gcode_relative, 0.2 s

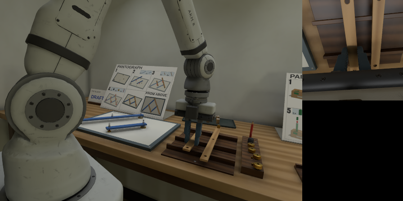R 432 -73 824, 0 0 -100, 33 -94 0, 19. Camera -25 -360 1038, 68 71 -18, 73 -68 5

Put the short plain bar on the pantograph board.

G91 G1 X-5.5 Y16.9 Z21.5 A0.0 B-0.1 C2.6 S0.0
